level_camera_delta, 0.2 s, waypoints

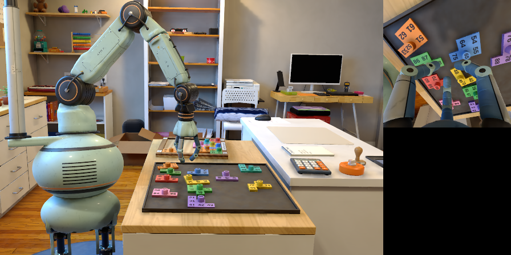R -18 401 1322, 0 100 2, 64 2 -77, 34, tips 0 -25 146, 21 13 147, -22 13 147. Base. Camera 1197, 0 21 98, 100 -2 0

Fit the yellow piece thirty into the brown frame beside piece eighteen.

R518513429498526500500i500500500m500500500 B500500500
